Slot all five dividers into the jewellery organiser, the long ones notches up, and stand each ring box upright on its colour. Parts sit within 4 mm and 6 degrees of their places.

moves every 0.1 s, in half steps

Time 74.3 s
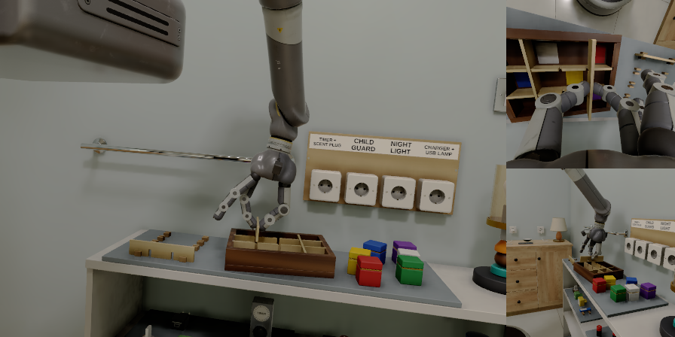C506 R508557485481598493402481503000t500488675i530595676m500510677r470597676e499421423

R498504500
R500506500
R502508500
R500508502
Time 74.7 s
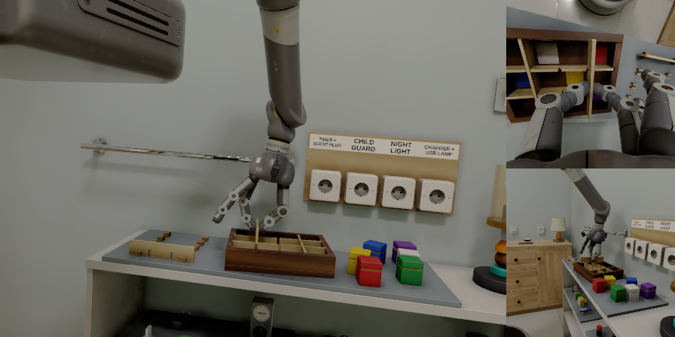C506 R508559486482598493402483503000t500488675i530595676m500510677r470597676e499422423

R499508506502500500500
R499508504504500499500
R500508500508500500500
R501508498510500500500
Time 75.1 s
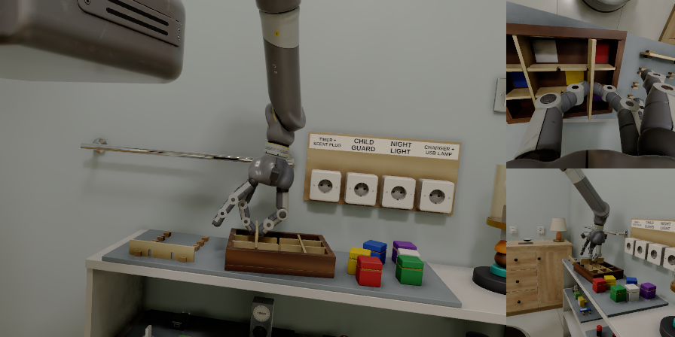C506 R508561486483598496402483503000t500488675i530595676m500510677r470597676e500423423

R501508496508500500500
R499510496506500501500
R500512498
R500510498502500500500
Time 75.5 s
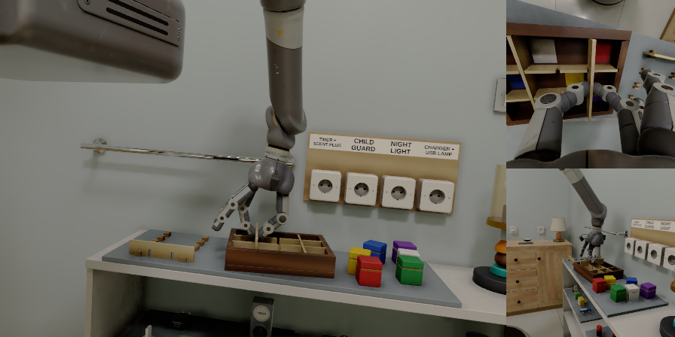C506 R508563486483598500402483502000t500488675i530595676m500510677r470597676e502422421

R500510498
R500510500
R500512500
R500512500
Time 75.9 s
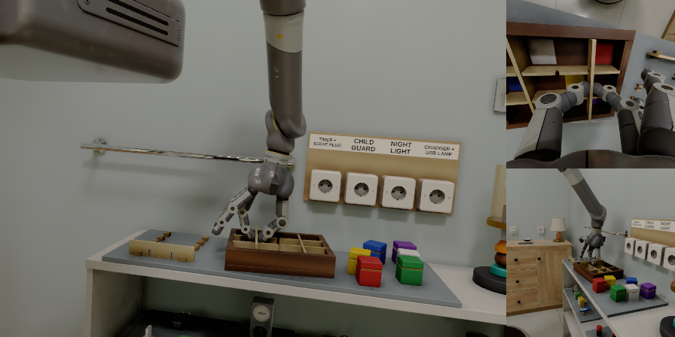C506 R508565486483599501402483502000t500488675i530595676m500510677r470597676e502424422

R500512500
R500510500t500524487i500499500m500467481r500499500
R500510500
R500510500t500521489m500472485
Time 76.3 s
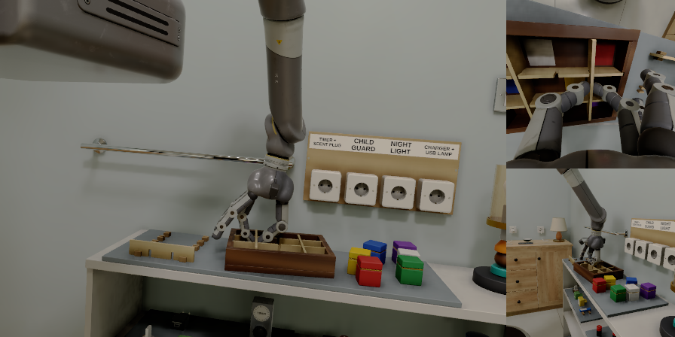C506 R508568486483599501402483502000t500488675i530594676m500510677r470596676e502426422

R500506500t500509496m500487495
R500504500t500499500i500501500m500500501r500501500
Rt500498500m500502500
Rt500497500m500503500
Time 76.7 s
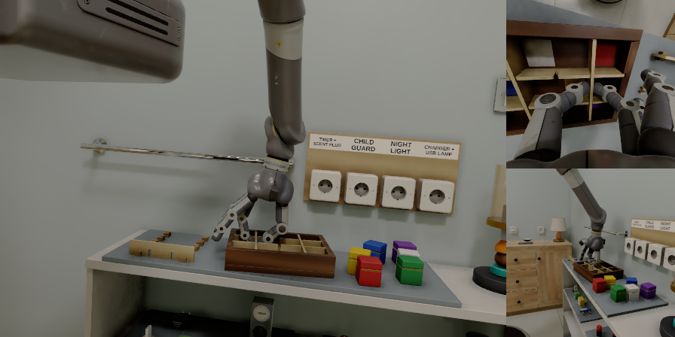C506 R508569486483599501401483502002t500486675i530595676m500512678r470597676e502427422

Rt500496500m500503499
hold
R500498500i500502499r500502499
R500488500t500498500i500515492m500501500r500514492
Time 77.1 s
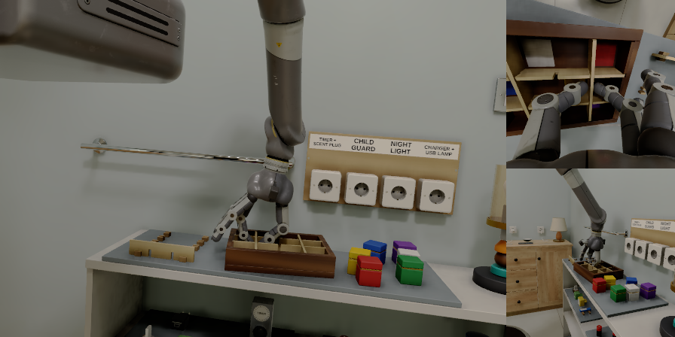C506 R508569486483599501402483502008t500483676i530596676m500514677r470597676e502427422

R500474500i500517490m500502501r500520487
R500466498500510500500i500516490r500520487
R498466499498522499500t500499500i500514490r500514490
R485468495498534499500i500513490r500509492
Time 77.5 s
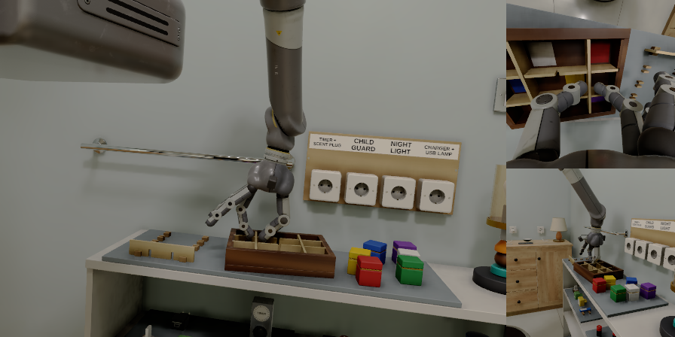C506 R508563486483599502402483510011t500482676i530614665m500516678r470619662e501421421

R463472492498544499500i500510492m500501500r500505495
R450480489498550499500i500506495r500503497
R443490487498552499500r500505496
R440498488500554500500
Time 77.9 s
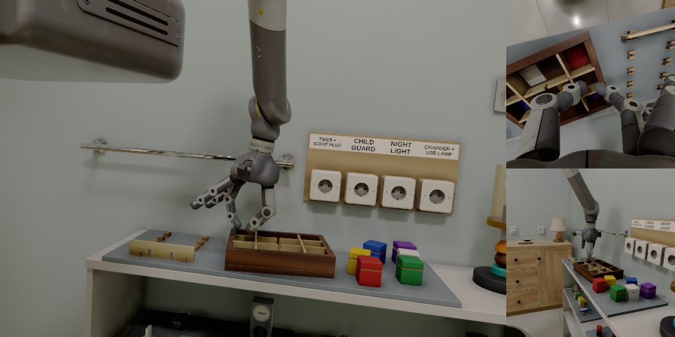C506 R498558483486599506412485545012t500481676i530624657m500517678r470620661e493411422

R441500487500554500500
R441500485498554500500
R439500486500554502500
R439500486500554502500
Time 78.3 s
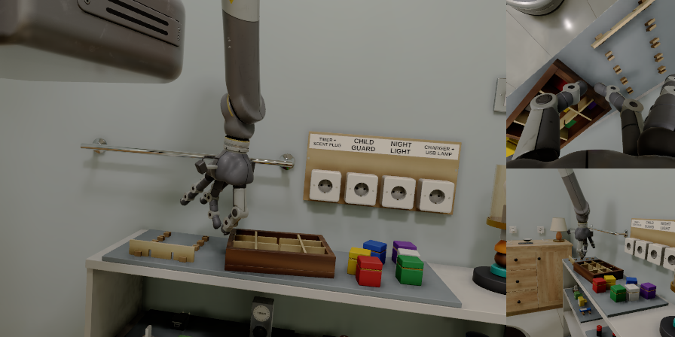C506 R485558481489599511438484577012t500481676i530625657m500517678r470625657e482405424

R441500487501554504500
R440500488501554504500
R440500488501552504500
R439500486503552505500
